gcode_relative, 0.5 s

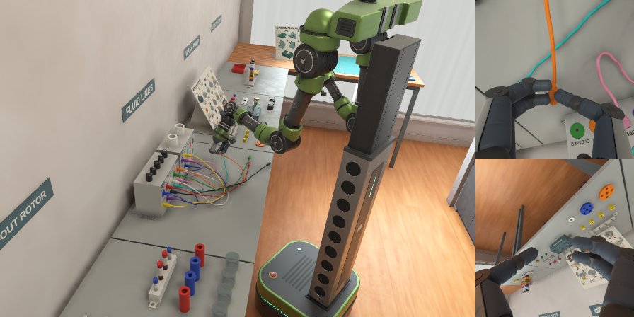R 398 -339 1087, 47 6 -88, 17 97 16, 47, tips 0 -33 130, 12 32 131, -12 31 130. L 524 214 904, 10 0 -100, -1 100 0, 2, tips 0 8 125, 12 -12 130, -12 -12 130. Base. Camera -547 1418 1895, 52 -67 -53, -76 -65 7

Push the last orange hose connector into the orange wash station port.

T1 G91 G1 X0.1 Y0.6 Z0.2 A0.0 B0.0 C0.0 S47.4
T2 G91 G1 X35.3 Y48.8 Z-11.5 A-0.7 B0.1 C19.0 S0.0
